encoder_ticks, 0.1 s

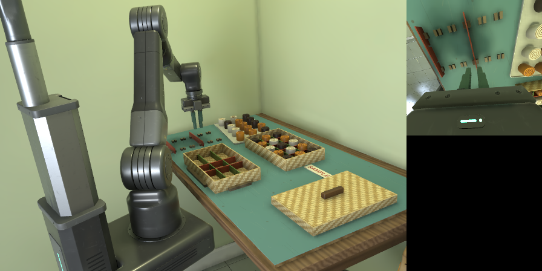R joints -43 40 76 0 64 -22, 498 322 99, 0 -1 -100, 91 -42 0, 14. Torso joints 427. Base. Camera -353 -773 554, 59 74 -34, 75 -65 -10
1556,2504,2917,2046,2773,1798,14,427,0,0,2048

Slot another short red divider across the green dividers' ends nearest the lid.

1550,2545,2899,2050,2748,1728,14,427,0,0,2048
